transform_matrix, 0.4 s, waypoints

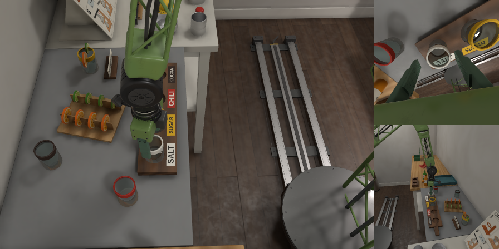R 748 99 97, 0 0 -100, -12 -99 0, 76. Base. Camera 618 567 881, 4 -56 -83, -100 -9 1
matrix: 0.993 -0.122 -0.003 0.748 -0.122 -0.993 -0.001 0.099 -0.003 0.001 -1.000 0.097; gripper: 0.076
base: 0.000 0.000 0.000

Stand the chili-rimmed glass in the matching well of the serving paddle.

matrix: 0.992 -0.122 -0.005 0.776 -0.122 -0.992 -0.001 0.169 -0.005 0.001 -1.000 0.113
